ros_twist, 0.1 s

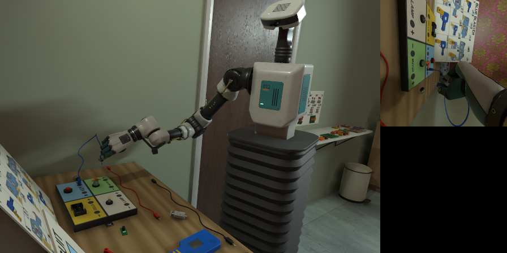R 485 -503 118, 32 -70 -64, 93 34 10, 0, tips 16 36 124, 16 58 126, 7 45 64, -10 43 57, -21 42 52. Base. Camera 1079 367 501, -78 -58 -22, -61 79 7

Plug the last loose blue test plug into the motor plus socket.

twist: {linear: {x: -0.008, y: 0.044, z: -0.128}, angular: {x: -0.03, y: -0.03, z: 0.15}}
gripper: {position: 0.001}
thumb: {thumb_x: 0.000, thumb_y: 0.000, thumb_z: 0.000}
index: {index_x: 0.000, index_y: 0.000, index_z: 0.000}
middle: {middle_x: 0.000, middle_y: 0.000, middle_z: 0.000}
ring: {ring_x: 0.000, ring_y: 0.000, ring_z: 0.000}
little: {little_x: 0.000, little_y: 0.000, little_z: 0.000}
cmd_vel: {linear: {x: 0.000, y: 0.000}, angular: {z: 0.00}}
